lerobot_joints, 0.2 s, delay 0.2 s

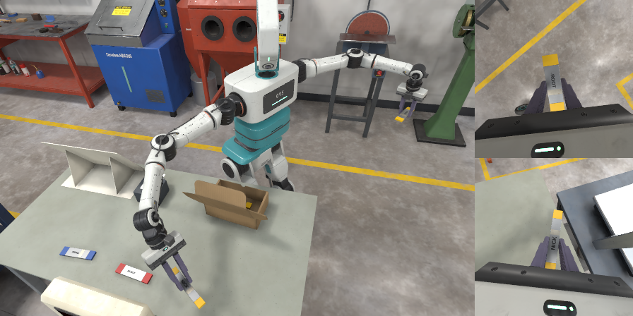R joints 72 91 -82 52 -62 61 -48, 408 -757 928, 49 0 -87, 2 -100 1, 25. L joints 98 65 -107 51 -91 82 77, 480 658 927, 0 18 -98, 100 2 1, 38. Torso joints 365. Base. Camera 898 -879 1869, -58 47 -67, 67 74 -7
{"right_j1.pos": 72.2, "right_j2.pos": 91.1, "right_j3.pos": -81.7, "right_j4.pos": 51.5, "right_j5.pos": -62.4, "right_j6.pos": 61.0, "right_j7.pos": -47.8, "right_grip.pos": 20, "left_j1.pos": 98.2, "left_j2.pos": 65.4, "left_j3.pos": -106.6, "left_j4.pos": 51.1, "left_j5.pos": -91.4, "left_j6.pos": 82.3, "left_j7.pos": 76.9, "left_grip.pos": 29, "t1.pos": 365.3, "forward.pos": 0.0, "left.pos": 0.0, "turn_left.pos": 0.0}

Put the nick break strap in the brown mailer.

{"right_j1.pos": 72.5, "right_j2.pos": 91.4, "right_j3.pos": -81.1, "right_j4.pos": 51.7, "right_j5.pos": -62.8, "right_j6.pos": 61.5, "right_j7.pos": -47.6, "right_grip.pos": 12, "left_j1.pos": 98.4, "left_j2.pos": 65.5, "left_j3.pos": -106.6, "left_j4.pos": 51.4, "left_j5.pos": -91.5, "left_j6.pos": 82.5, "left_j7.pos": 77.0, "left_grip.pos": 22, "t1.pos": 365.6, "forward.pos": 0.0, "left.pos": 0.0, "turn_left.pos": 0.0}
